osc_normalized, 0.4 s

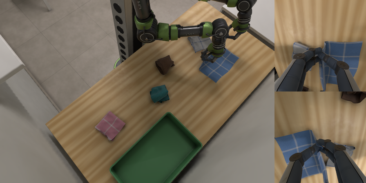R 449 9 865, -18 4 -98, -97 18 18, 0, tips 0 -8 145, 12 2 147, -12 3 148. L 476 221 879, -18 5 -98, 95 -24 -18, 0, tips 0 3 144, 12 -3 146, -12 -1 146. Base. Camera 454 -661 1750, -20 26 -94, 78 63 1

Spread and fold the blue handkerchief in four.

[0.180, -0.049, -0.025, 0.015, 0.120, 0.003, 0.99, 0.000, 0.000, 0.000, 0.000, 0.000, 0.000, 0.000, 0.000, 0.000, 0.217, -0.048, -0.034, 0.033, 0.114, -0.006, 1.00, 0.000, 0.000, 0.000, 0.000, 0.000, 0.000, 0.000, 0.000, 0.000, 0.000, 0.000, 0.000]
